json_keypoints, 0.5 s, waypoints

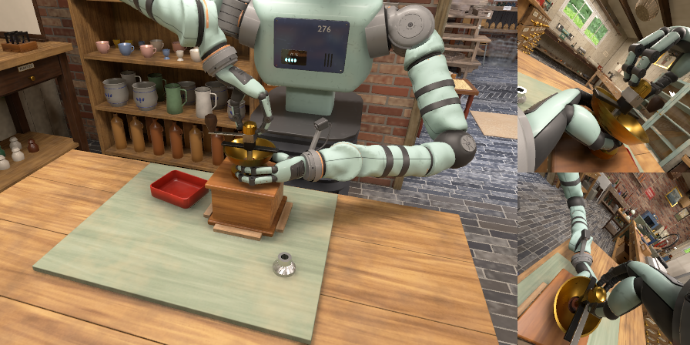R 464 -50 215, 0 0 -100, 17 99 0, 30, tips 12 18 105, 20 60 106, 5 60 105. L 464 -54 136, -9 -100 -2, -100 9 0, 49, tips 12 -10 105, 16 -69 105, 3 -74 105. Base. Camera 1073 136 488, -83 -23 -51, -27 96 2
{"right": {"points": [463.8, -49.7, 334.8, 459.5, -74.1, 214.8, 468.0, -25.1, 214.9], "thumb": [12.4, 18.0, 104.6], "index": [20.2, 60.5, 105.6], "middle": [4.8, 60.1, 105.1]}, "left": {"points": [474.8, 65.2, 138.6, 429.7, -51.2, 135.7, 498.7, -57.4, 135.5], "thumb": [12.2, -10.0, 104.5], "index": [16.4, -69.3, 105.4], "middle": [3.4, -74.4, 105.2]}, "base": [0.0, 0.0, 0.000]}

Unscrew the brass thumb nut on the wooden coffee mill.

{"right": {"points": [462.6, -49.0, 335.5, 463.5, -62.4, 215.5, 462.8, -35.6, 215.5], "thumb": [13.2, 23.9, 103.9], "index": [20.3, 53.5, 104.7], "middle": [4.6, 56.1, 105.2]}, "left": {"points": [475.3, 65.9, 141.2, 437.5, -51.0, 136.2, 490.3, -56.0, 136.3], "thumb": [13.5, -20.7, 103.6], "index": [18.7, -64.0, 105.3], "middle": [1.5, -68.1, 104.5]}}
